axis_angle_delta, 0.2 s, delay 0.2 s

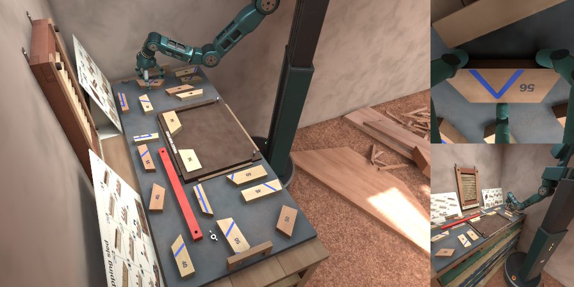R 622 68 48, 0 0 -100, -91 42 0, 91, tips 0 -54 152, 46 27 153, -47 27 153. Base. Camera 199 1278 872, 5 -69 -72, -100 -7 1

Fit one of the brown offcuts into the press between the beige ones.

position: 0.0 0.0 0.0; gripper: 6.5; thumb: 0.0 1.5 0.0; index: -1.2 -0.7 0.0; middle: 1.2 -0.7 0.0
base: 0.0 0.0 0.0
